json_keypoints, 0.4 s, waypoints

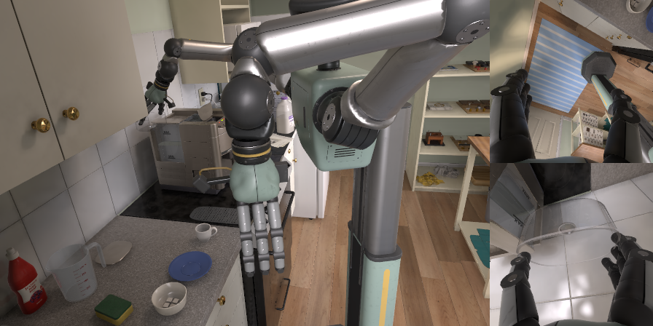R 688 -468 434, 52 -23 -82, 51 85 9, 126, tips 0 -76 144, 23 68 146, 0 71 146, -23 59 148. L 322 464 441, 0 0 -100, 0 -100 0, 126, tips 0 76 145, 23 -74 147, 0 -74 147, -23 -74 147. Base. Camera 352 936 790, -3 -91 -41, -99 7 -9
{"right": {"points": [625.0, -440.5, 532.4, 650.6, -530.3, 427.4, 725.3, -405.4, 440.5], "thumb": [0.0, -76.4, 144.3], "index": [23.0, 68.3, 146.1], "middle": [0.0, 71.0, 145.6], "ring": [-23.0, 59.0, 148.1]}, "left": {"points": [322.2, 464.2, 561.3, 321.8, 391.2, 441.3, 321.9, 537.3, 441.4], "thumb": [0.0, 75.7, 144.9], "index": [23.0, -74.1, 146.5], "middle": [0.0, -74.1, 146.5], "ring": [-23.0, -74.1, 146.5]}, "base": [0.0, 0.0, 0.000]}

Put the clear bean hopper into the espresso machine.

{"right": {"points": [585.3, -537.3, 634.0, 613.3, -622.2, 529.5, 682.4, -507.4, 541.2], "thumb": [0.0, -64.9, 148.6], "index": [23.0, 59.8, 148.0], "middle": [0.0, 61.6, 147.9], "ring": [-23.0, 58.9, 147.7]}, "left": {"points": [322.5, 464.0, 561.6, 322.2, 391.1, 441.5, 322.2, 537.2, 441.7]}, "base": [-0.1, 0.0, 0.000]}
